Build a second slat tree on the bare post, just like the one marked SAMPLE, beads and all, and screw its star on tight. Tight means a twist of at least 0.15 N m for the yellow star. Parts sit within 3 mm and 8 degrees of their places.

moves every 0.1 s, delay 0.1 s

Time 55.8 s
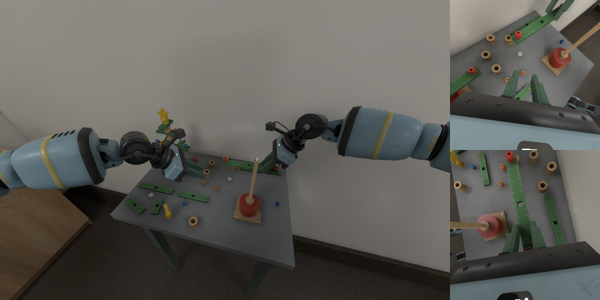C539 R534594349452587512524500597022e611534285 L480596343565571527539500408026e384547281 E500538

R492455479499499500500
R492456478e504475490
R494457477
R496458475
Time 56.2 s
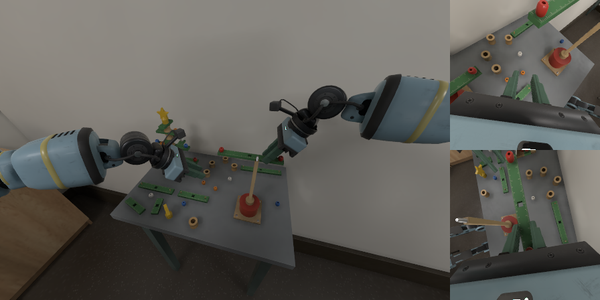C539 R531576340452587511523500597022e614526282 L480596343565571527539499408026e384546281 E500538

R500459473
R502463472
R503471474
R504482478
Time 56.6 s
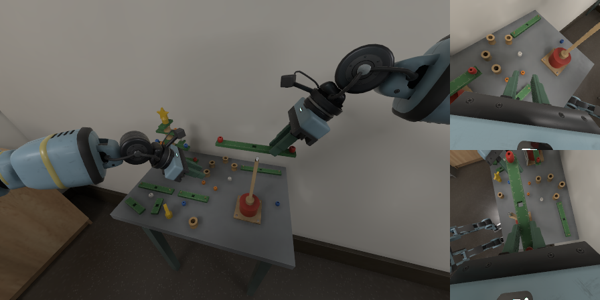C539 R531558327452587511523500597022e619517274 L480596343565571527539500408026e384546281 E500538

R503497484
R502508490e505499494
R501508496e502499497
hold
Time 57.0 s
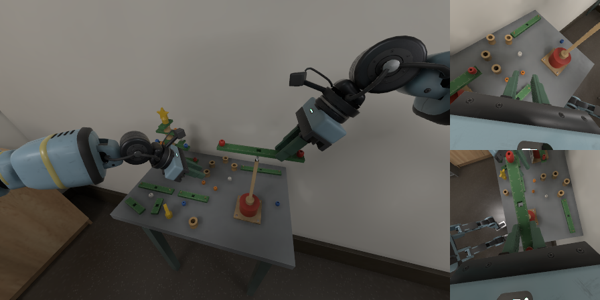C539 R533559322452587511523501597022e621517270 L480596343565571527539500408026e384546281 E500538

hold
hold
R500504500
R500509500
R500511500
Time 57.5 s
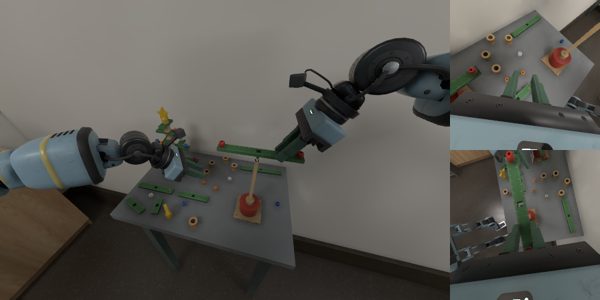C539 R532560322452587511523501597022e622517271 L480596343565571527539500408026e384546281 E500538

R500511500
R500509500
R500506500
R500506500
